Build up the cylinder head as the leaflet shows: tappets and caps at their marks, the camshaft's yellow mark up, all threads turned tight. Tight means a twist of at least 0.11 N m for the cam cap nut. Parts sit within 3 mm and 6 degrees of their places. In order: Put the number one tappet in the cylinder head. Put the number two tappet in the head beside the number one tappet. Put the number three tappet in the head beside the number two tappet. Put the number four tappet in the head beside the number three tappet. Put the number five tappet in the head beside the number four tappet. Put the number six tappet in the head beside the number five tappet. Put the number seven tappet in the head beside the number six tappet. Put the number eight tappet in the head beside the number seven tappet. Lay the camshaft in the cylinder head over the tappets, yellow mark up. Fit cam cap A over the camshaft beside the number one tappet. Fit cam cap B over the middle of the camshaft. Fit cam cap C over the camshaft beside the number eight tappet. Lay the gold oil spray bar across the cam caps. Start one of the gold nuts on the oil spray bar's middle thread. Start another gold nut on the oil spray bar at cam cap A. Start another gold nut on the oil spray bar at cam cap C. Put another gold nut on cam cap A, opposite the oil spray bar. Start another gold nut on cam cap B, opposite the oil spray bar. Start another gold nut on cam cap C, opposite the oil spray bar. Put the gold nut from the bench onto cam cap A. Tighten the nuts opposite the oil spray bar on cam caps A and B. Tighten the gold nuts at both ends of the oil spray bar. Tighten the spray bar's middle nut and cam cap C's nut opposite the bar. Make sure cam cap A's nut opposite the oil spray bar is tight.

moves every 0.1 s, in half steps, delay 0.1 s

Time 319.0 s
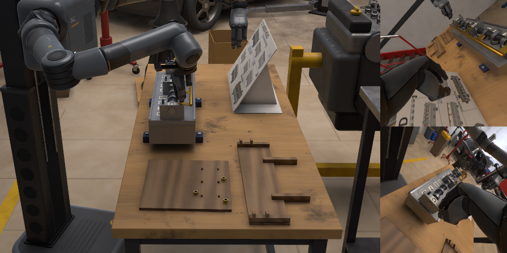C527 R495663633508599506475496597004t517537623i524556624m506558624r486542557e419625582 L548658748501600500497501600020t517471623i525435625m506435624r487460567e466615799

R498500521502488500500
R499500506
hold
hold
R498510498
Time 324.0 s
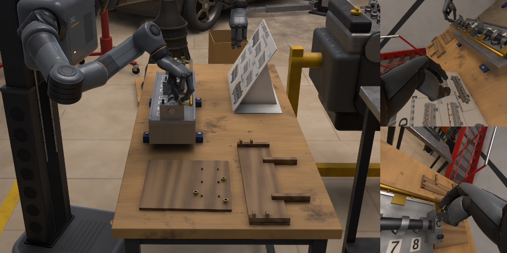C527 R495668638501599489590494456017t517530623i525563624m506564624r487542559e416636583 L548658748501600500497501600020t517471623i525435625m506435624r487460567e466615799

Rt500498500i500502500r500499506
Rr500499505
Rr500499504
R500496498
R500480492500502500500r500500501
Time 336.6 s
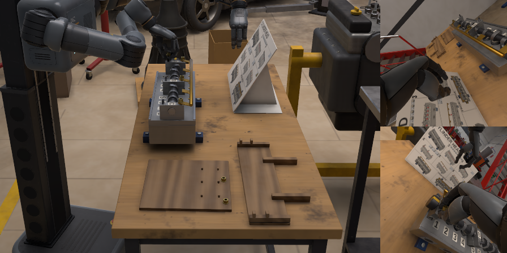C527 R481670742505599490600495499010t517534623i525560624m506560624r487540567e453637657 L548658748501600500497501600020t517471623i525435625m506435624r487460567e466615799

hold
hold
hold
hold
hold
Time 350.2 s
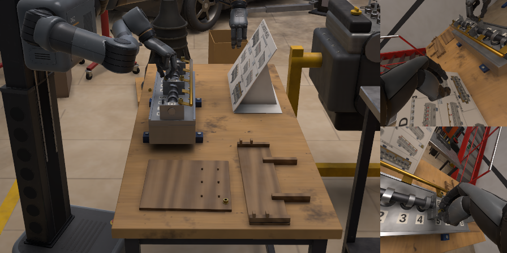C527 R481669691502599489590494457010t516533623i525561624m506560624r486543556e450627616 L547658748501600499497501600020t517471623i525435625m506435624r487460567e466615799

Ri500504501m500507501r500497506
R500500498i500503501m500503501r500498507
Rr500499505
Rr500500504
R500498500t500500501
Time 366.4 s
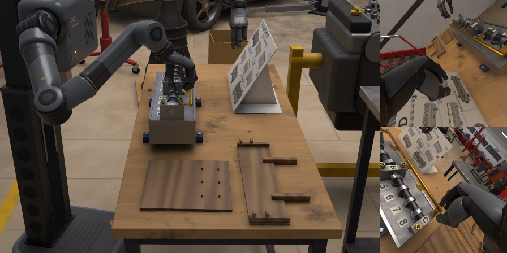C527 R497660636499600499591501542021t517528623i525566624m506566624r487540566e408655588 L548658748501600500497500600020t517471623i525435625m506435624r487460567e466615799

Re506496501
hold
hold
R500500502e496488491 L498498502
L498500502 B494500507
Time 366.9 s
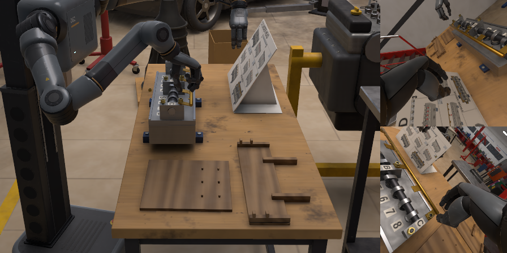C527 R499660636499600499591501542021t517528623i525566624m506566624r487540566e408653587 L548658748501600500497501600020t517471623i525435625m506435624r487460567e466615799

B482500523
R495498503 L495498503 B468499543
R489492508 L488492511 B459498558
B456497562
B459498555
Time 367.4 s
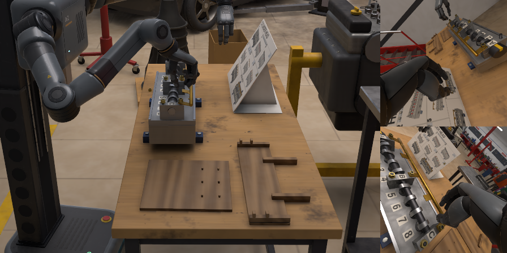C527 R493660656499600499585501553021t517528623i525566624m506566624r487540566e409653596 L526658773501600500484500599020t517471623i525435625m506435624r487460567e433615815

B467498541
B481499522
L512504489
R507506494
hold
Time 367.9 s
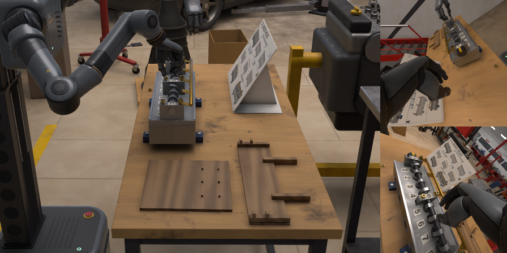C527 R485659671500600499578501562021t517528623i525566624m506566624r487540566e408653601 L505658791502600500474501596020t517471623i525435625m506435624r487460567e415615821

R500500500
hold
hold
hold
hold
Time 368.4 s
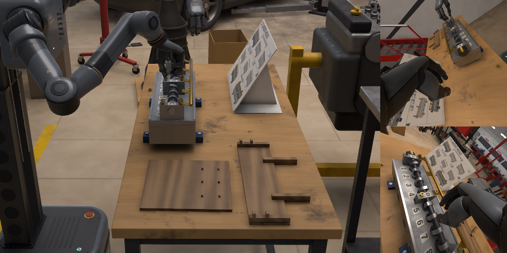C527 R485659670500600499579501562021t517528623i525566624m506566624r487540566e408653601 L506658790501600500474501597020t517471623i525435625m506435624r487460567e415615821

hold
hold
L482514491
L465532481500498500500
L449546472
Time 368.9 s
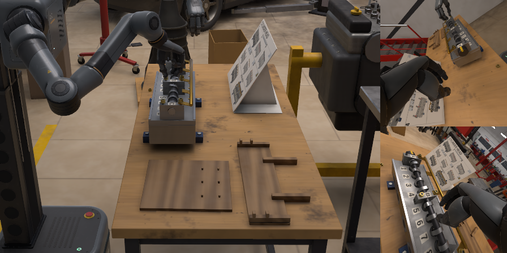C527 R486660670500600499579501562021t517528623i525566624m506566624r487540566e408653601 L504660789501600500474500596020t517471623i525435625m506435624r487460567e412615823

L438556466500498500500
L426568460500496500500
L417574456498494500500
L415576452498494500500
L417576452498494500500
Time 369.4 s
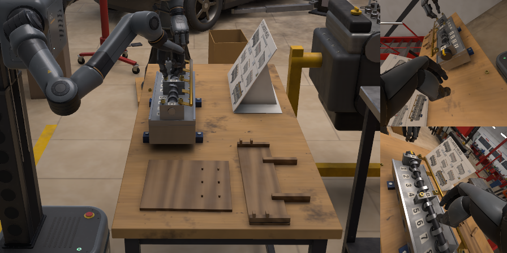C527 R486660670499600499578501562021t517528623i525566624m506566624r487540566e409653601 L485678779501600500470500595020t517471623i525435625m506435624r487460567e396614830

L421574455e467482509
L424568458500496500500e471490508
L435558464500496500500e475498507
L445550471e488500502
L459538478e492502502
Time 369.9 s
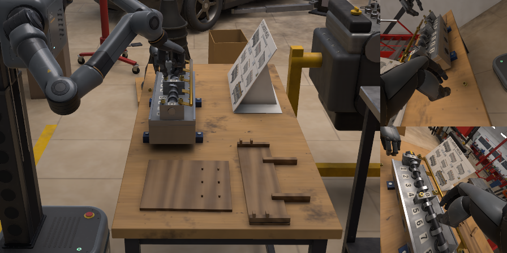C527 R486660670500600499579501562021t517528623i525566624m506566624r487540566e408653601 L465696768501600500466501594020t517471623i525435625m506435624r487460567e389612832

L472526483500498500500
L483516489
hold
hold
hold
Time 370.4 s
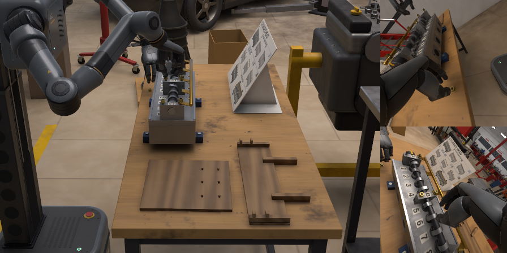C527 R486660670500600499579501562021t517528623i525566624m506566624r487540566e409653601 L460701765501600500465501594020t517471623i525435625m506435624r487460567e388613833

L501518504500524502500
L501534504498544502500
L502538502498532500500
L500538502
L498530500
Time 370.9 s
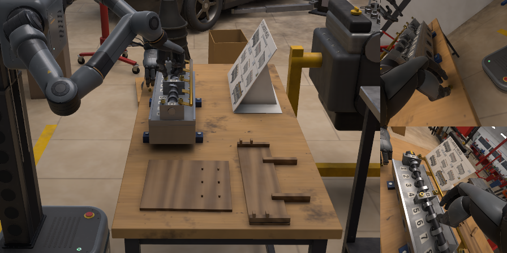C527 R486660670499600499579501562021t517528623i525566624m506566624r487540566e409653601 L460708765500600499486501599020t517471623i525435625m506435624r487460567e392620832

L498520498
L500512500
hold
hold
hold
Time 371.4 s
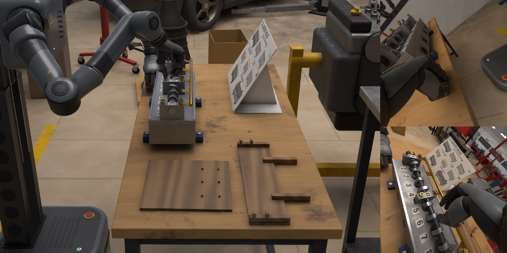C527 R486660670500600499579501562021t517528623i525566624m506566624r487540566e409653601 L460713765500600499485501599020t517471623i525435625m506435624r487460567e393622831

Lt500498500i500503500m500502500
L500500500t500496500i499506500m500505500
L500502500
L500504500t500497500i499506499m500505500
Lt500497500m500504500
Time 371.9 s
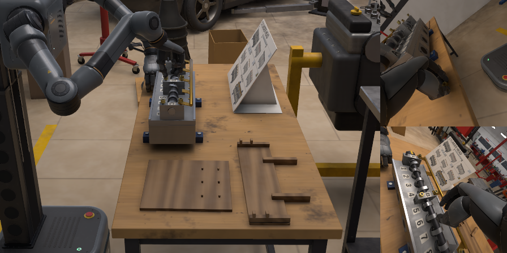C527 R486660670500600499579501562021t517528623i525566624m506566624r487540566e409653601 L460713765500600499485501599011t517468623i525441625m506440624r487460567e393623831

Lt500497500i500502500
Lt500496500
Lt500495498i500502499m500503498
L500496498t501484494i499507497m500508496r500500497
L500476498t502477490i499511495m500512494
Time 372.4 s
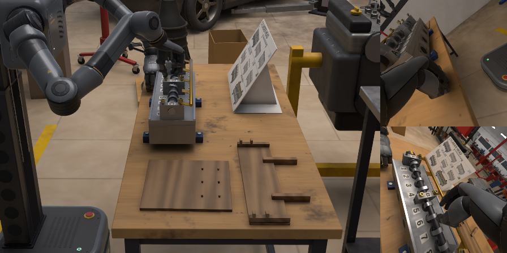C527 R486660670500600499579501562021t517528623i525566624m506566624r487540566e409653601 L460713765500600499485501599005t517465623i524444624m506443624r487460566e393622831

L502446500500494500500t502479492i499510496r500500497
L502420498500480498500t503479492i499511496m500513494r500500497
L503404495499468496500m500513493r500500497
L508396490499458496500t503481492r500500497
L513398483499452496500t503483493i499510496m500512494r500500497
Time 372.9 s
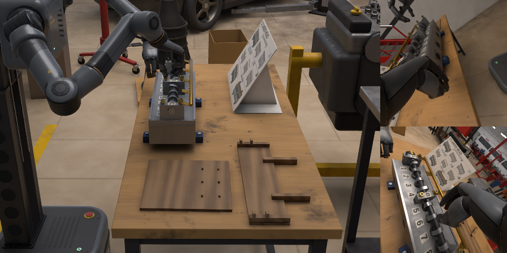C527 R485660670500600499579501562021t517528623i525566624m506566624r487540566e409653601 L461691764503600500464501593003t517462622i524444624m506442625r487460561e385607833

L518412478499454496500t502485494i499509496m500511494
L519426476499458496500t502487495i499508497m500510495r500499497
L523436475499462496500
L525444472499464496500
L535446460499462496500r500499499
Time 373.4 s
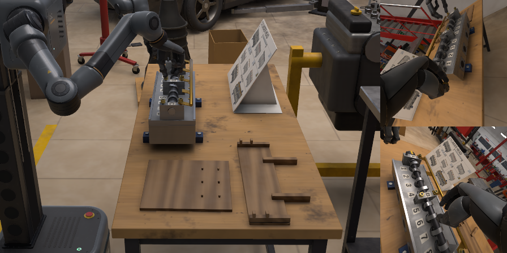C527 R486660670500600499579501562021t517528623i525566624m506566624r487540566e409653601 L467671758507600501432504573003t517463622i524444624m506443624r487459557e382600832

L545444450501458496500
L554456444501458496500e580564492
L554476444499464496500
L540502455500474498500
L523518471502484498500
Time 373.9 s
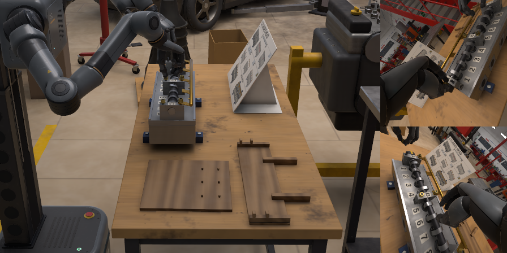C527 R486660670500600499579501562021t517528623i525566624m506566624r487540566e408653601 L479662744508600504411505546003t517463622i524443624m506443624r487458557e401616828

L509514486502492498500
hold
hold
hold
L500510498
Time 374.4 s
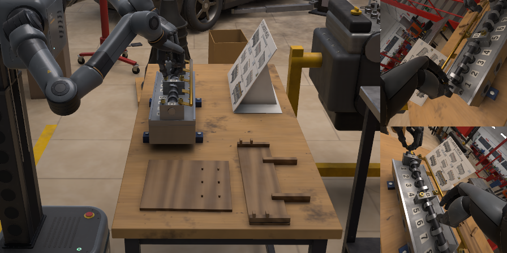C527 R486660670500600499579501562021t517528623i525566624m506566624r487540566e408653601 L480664742509599505410506543003t517463622i524443624m506443624r487458557e404619827

L498516498
L498516500
L498514500
L500514500
L500514500
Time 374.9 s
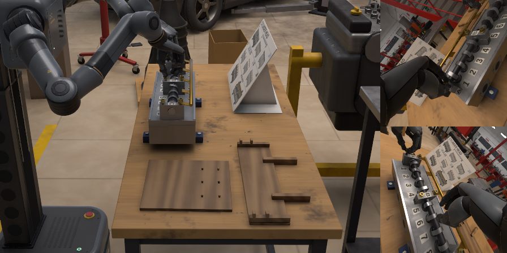C527 R485660670500600499579501562021t517528623i525566624m506566624r487540566e408653601 L480668742509599505410506543003t517463622i524443624m506443624r487458557e404621827

L500510500
L500502500500500498500
hold
L498498500
hold
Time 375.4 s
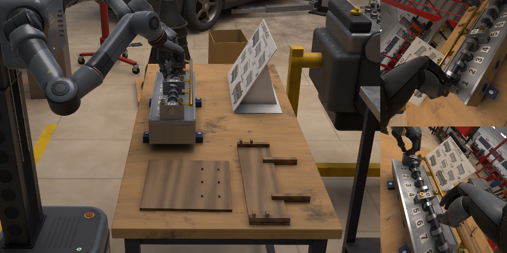C527 R486660670500600499579501562021t517528623i525566624m506566624r487540566e408653601 L480669742510599505410507543003t517463622i524443624m506443624r487458557e404622827

L500502500t501487495m500511494r500499500
L500506500500502500500
L500508500500506500500
L500506500500514500500
L498506502500530502500t501484495
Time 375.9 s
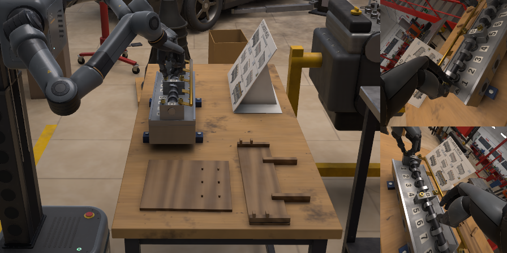C527 R486660670500600499579501562021t517528623i525566624m506566624r487540566e408653601 L481670742511599505412507548004t517464622i524444624m506443624r486457557e403622827

L498504502500546502500t501483494i499508497
L498504502500554502500m500511494
L499504504500554500500
L499504504500554500500
L499504504500554502500t501484494
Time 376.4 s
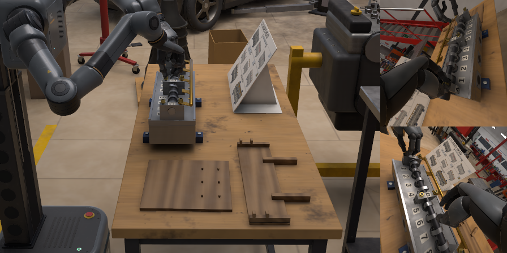C527 R485660670500600499579501562021t517528623i525566624m506566624r487540566e408653601 L480670742512599500444507582003t517464622i524444624m506443624r486457557e401615828

L501504504500556502500
L501504504500562502500
L501504504500572500500
L501504504500582500500
L503502504500592502500
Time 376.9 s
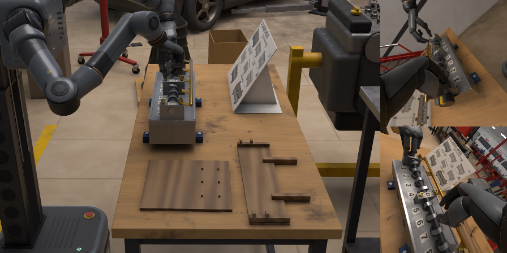C527 R485660670500600499579501562021t517528623i525566624m506566624r487540566e408653601 L480670743510599493503506600003t517464622i524444624m506443624r486457557e410619824

L503502504500598502500e576532443
L505502503500602500500
L504502501502602500500
L504502501502602500500e570504422
L504500501502594500500e562486426
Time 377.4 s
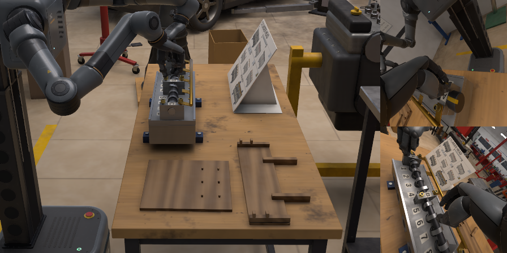C527 R485660670500600499579501562021t517528623i525566624m506566624r487540566e408653601 L481670743501599488582506557003t517464622i524444624m506443624r486457557e429625806

L502496500502560500500
L500492500e513480485
L500492502500504500500
hold
Li499510496m500509496
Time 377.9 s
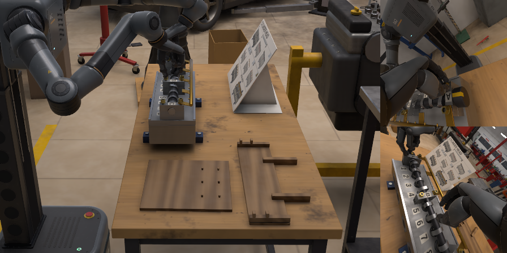C527 R486660670500600499579501562021t517528623i525566624m506566624r487540566e409653601 L481670743498599489594506533002t517464622i524444624m506445623r486457557e434622800

Lm500508497
Lt500488496i499507497m500506497
Rt500504499m500499500 Lt500496499i500502499m500502499
Rt500501500 Lt500501500i500499500m500499499
Rt500504499i500499500 Lt500501500i500499500m500499500
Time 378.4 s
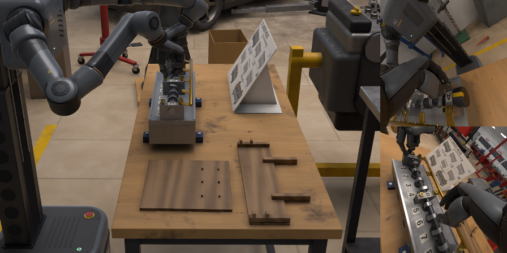C527 R486660670500600499579501562019t517530623i525566624m506565624r487540566e409653601 L481669743498599489594506533004t517464623i524442624m506445623r486457557e434622800

Rt500508498i500496499m500497499r500500497 Lt500502500i500499500m500498500
Rt501512497i500495499m500495498 Lt500503500i500498500m500497500
Rt500496501i500501501m500501501r500500501 L500500500t500505500i501494500m500493500r500501502
Li501493500m500492501r500501505
Lt500503501i500495500m500493502r500503506
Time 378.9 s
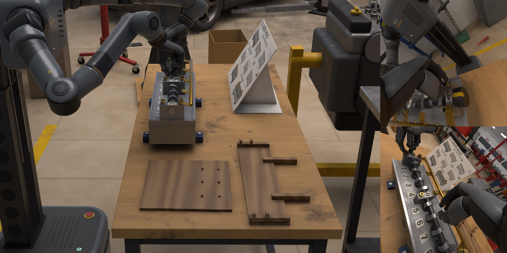C527 R486660670500600499579501562015t517532623i525564625m506564624r487540566e409653601 L481669743498599489594506533015t517469623i525437624m506438623r487458559e434621800

Lt500502501m500497501r500502506
Lm500499501r500501505
hold
L498500500500494500500r500500502
R498500502500496500500 L498496500500458500500
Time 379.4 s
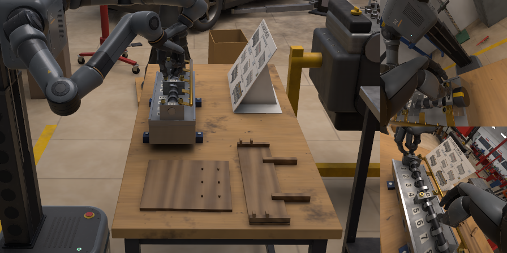C527 R486660670500600499579501562020t517529623i525565625m506565625r487540567e409653601 L481669743498599489594506535020t517471624i525435624m506435625r487460566e434622801

R497500507500490500500 L498492500502418502500
R495500515502482498500 L495494503500402502500e441486571
R494502520502472498500 L494498501500398502500
R492504522502462498500 L496500499498398502500
R493504524502452500500 L497500496498402502500e427470560
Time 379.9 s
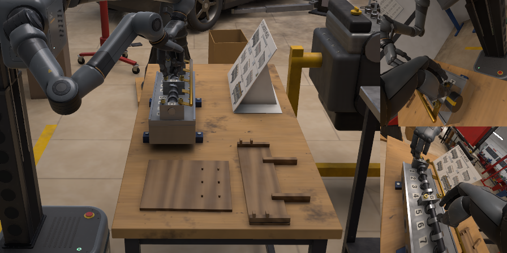C527 R484660674501600500563499577020t517529623i525565625m506565625r487540567e410653602 L481668743505600492534506594020t517471624i525435624m506435625r487460566e418618818

R495504524504448499500 L498500498498410502500
R495504524504448499500 L498502498498418502500
R494504522504452499500 L498502498498430502500
R494502520502456500500 L498502498498438500500
R495502517502460500500 L497502496498446500500
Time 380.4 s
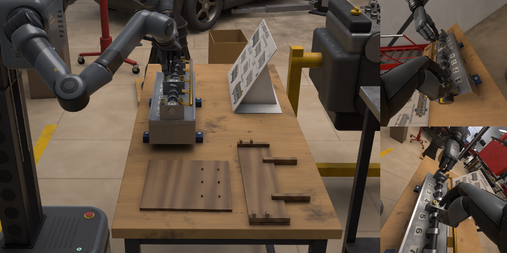C527 R483661681501600503522497598020t517529623i525565625m506565625r487540567e416652606 L481668743507600496463506593020t517471624i525435624m506435625r487460566e404610827

R495504515502466500500 L497502496498450500500
R497504513502468500500 L500500498498450500500
R497502513502470500500 L500500498498450500500
R497500515502470500500 L500502498498448500500
R495502515502472500500 L500502498498444500500e504512499
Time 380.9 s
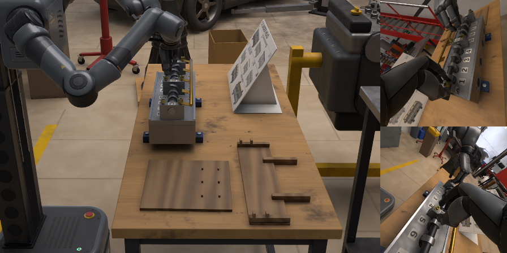C527 R482662685500600505490495599020t517529623i525565625m506565625r487540567e421650611 L480669742507600498425507565020t517471624i525435624m506435625r487460566e401611828

R497502515502472502500 L500502498498436500500
R497504515502474502500 L501498496498428500500
R497502513502478500500 L504500497498418500500
R496504511500484500500 L504500497498412500500
R498514509500490500500 L502502498498408498500e571548451
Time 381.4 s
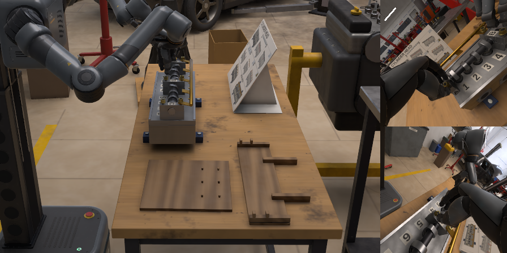C527 R481663689498600506469494595020t517529623i525565625m506565625r487540567e425649616 L481669742507600500400507501020t517471624i525435624m506435625r487460566e410620824

R499526504 L502504498500408498500
R500532500 L502504498500424500500
R500530498500500500500 L500504498500444500500e546524454
R500518500 L500502500502470500500
R498506502
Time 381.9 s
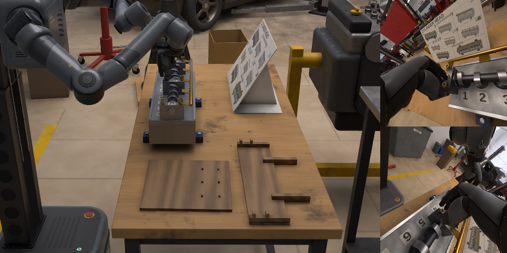C527 R481670689498600506467493594020t517529623i525565625m506565625r487540567e424652617 L481670741507600503418508444020t517471624i525435624m506435625r487460566e424628812

hold
hold
hold
Re504474481
Re508442462
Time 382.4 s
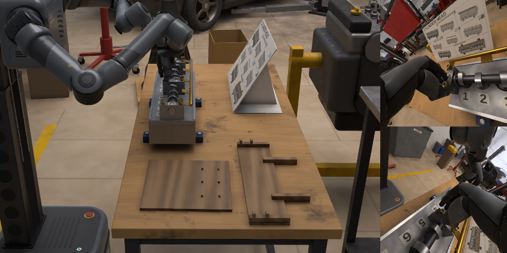C527 R481670690498600506467493594020t517529623i525565625m506565625r487540567e425650615 L481670742507600504418508444020t517471624i525435624m506435625r487460566e424628811

Re510426457
R498500500e509426465
Re509428474
Re508426480
R500500498500500502500e507428486
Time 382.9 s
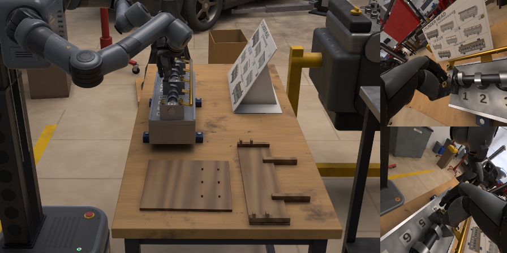C527 R481670690498600506467494594020t517529623i525565625m506565625r487540567e427630606 L481670742507600504418508444020t517471624i525435624m506435625r487460566e424628811

Re509428494
Re505426495
R500500500e507434503
Re503460504
hold
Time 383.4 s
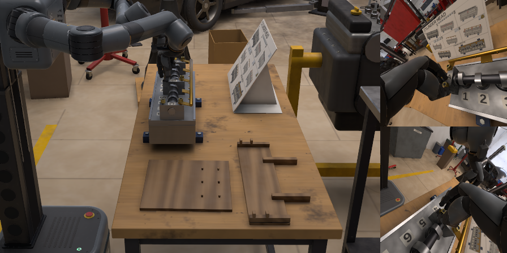C527 R481670689498600506467493594020t517529623i525565625m506565625r487540567e428613606 L481670742507600504418508444020t517471624i525435624m506435625r487460566e424629811

hold
hold
R502498500500460498500 L498498500500498502500
R504496499500422498500
R507498503500408500500
